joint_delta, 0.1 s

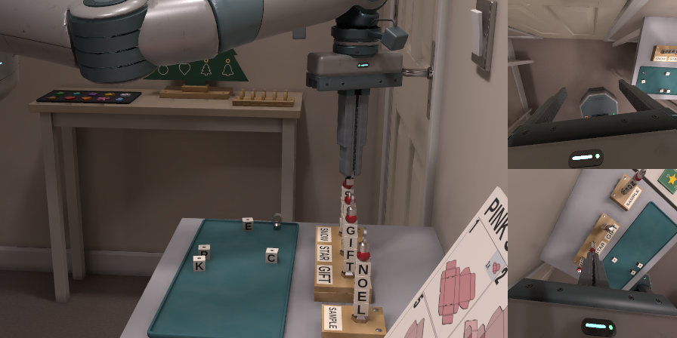R joints 84 46 -72 68 -100 101 -84, 714 -446 162, 0 -1 -100, -97 -26 0, 3. L joints 109 7 -94 63 108 -97 57, 691 -3 314, 0 0 -100, 0 -100 0, 128. Torso joints 651. Camera 485 -1440 468, 8 95 -29, 100 -9 0

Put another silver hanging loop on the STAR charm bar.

R497501500495500495494497
